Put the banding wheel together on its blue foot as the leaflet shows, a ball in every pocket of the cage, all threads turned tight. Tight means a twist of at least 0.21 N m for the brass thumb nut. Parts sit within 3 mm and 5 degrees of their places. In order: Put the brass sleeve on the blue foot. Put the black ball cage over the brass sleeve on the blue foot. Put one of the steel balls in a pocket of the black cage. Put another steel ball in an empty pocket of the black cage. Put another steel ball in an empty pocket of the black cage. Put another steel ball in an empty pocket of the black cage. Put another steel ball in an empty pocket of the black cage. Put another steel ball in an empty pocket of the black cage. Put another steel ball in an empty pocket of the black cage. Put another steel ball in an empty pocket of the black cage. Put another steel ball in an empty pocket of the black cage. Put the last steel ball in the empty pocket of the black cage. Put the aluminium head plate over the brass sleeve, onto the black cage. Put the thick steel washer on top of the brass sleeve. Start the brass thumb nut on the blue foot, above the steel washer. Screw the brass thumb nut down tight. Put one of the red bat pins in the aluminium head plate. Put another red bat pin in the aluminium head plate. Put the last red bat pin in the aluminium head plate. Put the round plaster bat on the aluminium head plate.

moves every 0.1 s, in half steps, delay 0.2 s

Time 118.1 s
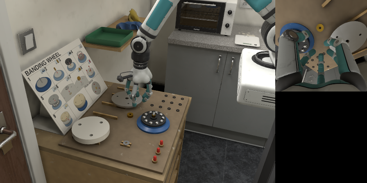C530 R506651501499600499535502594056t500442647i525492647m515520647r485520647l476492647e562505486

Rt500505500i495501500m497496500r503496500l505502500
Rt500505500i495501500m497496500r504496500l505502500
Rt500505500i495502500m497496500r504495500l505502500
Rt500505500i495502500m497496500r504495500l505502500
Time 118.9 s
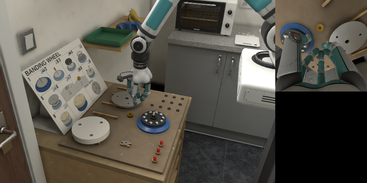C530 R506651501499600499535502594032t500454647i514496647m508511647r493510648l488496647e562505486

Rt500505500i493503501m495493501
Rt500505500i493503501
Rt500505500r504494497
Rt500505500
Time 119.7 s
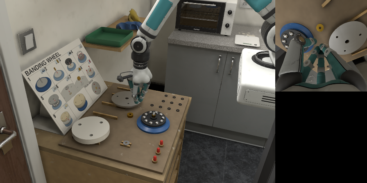C530 R506651501499600499535502594018t500468647i506495650m508508652r495507651l493495651e562505486

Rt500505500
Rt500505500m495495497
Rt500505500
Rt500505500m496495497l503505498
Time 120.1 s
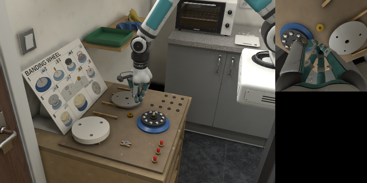C530 R506651501499600499535502594014t500474647i506495650m508508652r495507651l493495651e562505486

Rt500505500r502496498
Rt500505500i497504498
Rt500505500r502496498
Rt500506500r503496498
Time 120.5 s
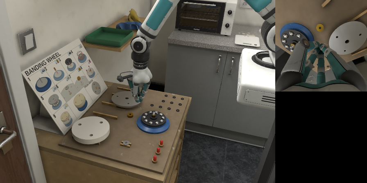C530 R506651501499600499535502594009t500481647i506495650m508508652r496506651l492495651e562505486

R501496504i502502499m498498497r500500498l498503498
R495484514t500500499i511499497m504506495r495507496l489500496
R485474530499500501500t500496499i513498497m505508495r493510497l487498496
R468480556t500492499i518496500m509512498r492511497l482496499
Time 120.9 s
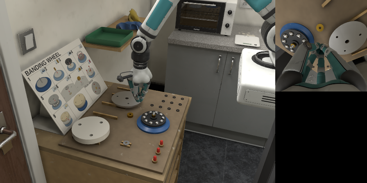C530 R506651501499600499535502594008t500485648i507496650m508508652r495507651l492495651e562505486

R453496577497500500500t500490500i514496500m507510499r492511499l486496500
R449514584t500489500i512496499m507510499r492510499l489497499
R456526574499500501500t500489500i510497499m506509499r492510500l491497499
R473532549t500489500i511496500m506510500r493510500l490497500
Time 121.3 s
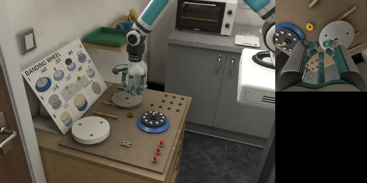C530 R499648512499600497535503594030t500477647i522493648m515519647r488518647l476492647e562508491

R489532523t500489500i511496500m506510500r493510500l489496500
R499520507t500489500i511496500m506509500r493509500l489496500
R501504501t500489500i511496500m506509500r493509500l490496500
Rt500489500i511497500m506509500r493509500l490496500
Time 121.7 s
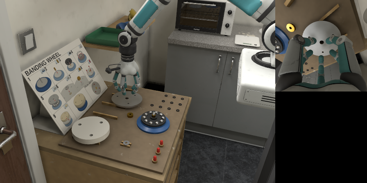C530 R492655523499600496535504594057t500463647i535489647m522530646r479529646l465489647e556517498

Rt500489500i511497500m506510500r493510500l490497500
Rt500489500i511497500m507510500r493510500l489497500
Rt500489500i511496500m507510500r493510500l489497500
Rt500489500i511496500m507509500r493509500l489496500
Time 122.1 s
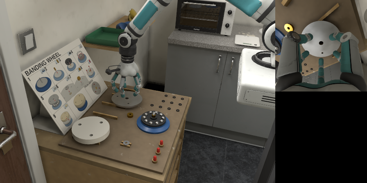C530 R491656523499600497535504594085t500449647i548485647m529540646r471540647l452484647e556518498

Rt500489500i511496500m507509500r493509500l489496500
Rt500489500i511496500m507509500r493509500l489496500
Rt500489500i511496500m507509500r493509500l489496500
Rt500490500i511497500m507509500r493509500l489497500
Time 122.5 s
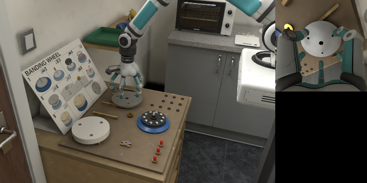C530 R491656523499600497535504594117t500433647i563479647m539554647r461553647l437480647e556518498

Rt500489500i511497500m507509500r493509500l489497500
Rt500490500i511497500m506509500r494509500l489497500
Rt500491500i510497500m506509500r494509500l490497500
Rt500494500
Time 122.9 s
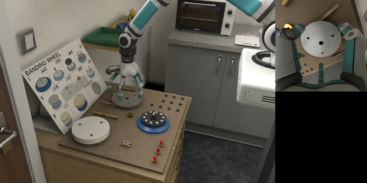C530 R491656523498600497535504594142t500420647i575476647m547564647r453564647l425476647e556518498

Ri502499500
hold
hold
R503518500
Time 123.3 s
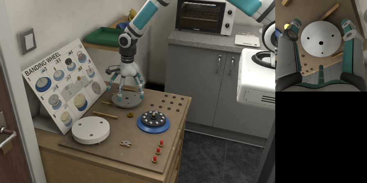C530 R491656523498600497535504594158t500411647i585473647m553573647r447573647l415473647e556518498

R503536500
R500540500497500500500
R500536500t500501500i499500500m499499500r501499500l501500500
R503528500500500500500t500505500i496501500m497496500r503496500l504501500
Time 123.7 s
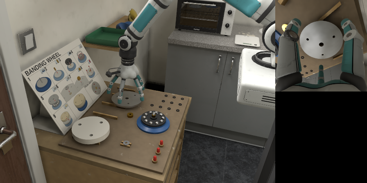C530 R491660523499600497535504594158t500411647i585472647m553573647r447573647l415473647e555520499

R503518500
R503508500t500504499i497501499m498497499r502497499l503501499
Rt500503499i497501499m498497499r502497499l503501499
Rt500503500i496501500m498497500r502497500l504501500
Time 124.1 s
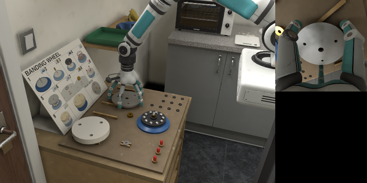C530 R491666523499600496535504594154t500415647i581474647m550569647r450569647l419474647e552525500

Rt500503500i496502500m497496500r503496500l505501500
Rt500499500i495502500m497496500r500499500l505501500
Rt500504502i493502502m496494502r504494502l507502502
Rt500516503i477507503m486481503r514480503l523508503
Rt500528502i462512501m476467501r525467501l539513501
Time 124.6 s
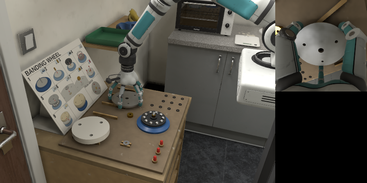C530 R491667523499600496535504594147t500417646i577475646m547565646r452566646l423475646e552526500

Rt500531501i457514499m473463499r527463499l544515499
Ri457514499r527463499
Rl544513499
R503486500
R504470499
R508448491
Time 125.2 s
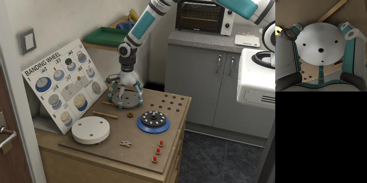C530 R491667523499600496535504594143t500420647i575476647m547564647r453565647l424476647e553525500

R518434478
R532442458503500500500
R543460441
R547476431501498499500
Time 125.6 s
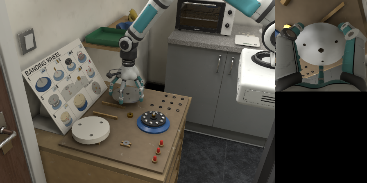C530 R494656520498600496535504594143t500420647i575476647m547564647r453565647l424476647e558514496

R547486431
R550492431501500499500
R550494431
R550496431
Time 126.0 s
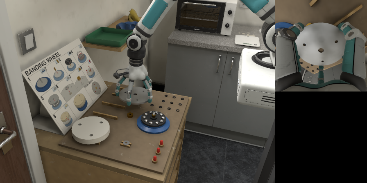C530 R502652507499600498534503594143t500420647i575476647m547564647r453565647l424476647e561507489

R550496431501500499500
R548496436t500529501m472464499
R544496440
R533496454499498499500
